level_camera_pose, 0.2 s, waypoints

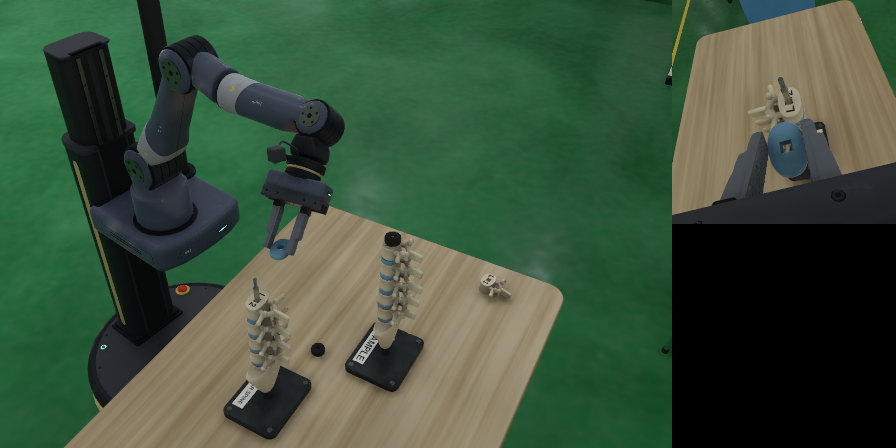R -99 743 854, -31 66 -68, -92 -1 40, 33. Base. Camera 1089, 0 63 77, 100 0 0
R475686463469566432408499540033 B500500500

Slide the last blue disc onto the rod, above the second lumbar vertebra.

R473682459463566434413500549027
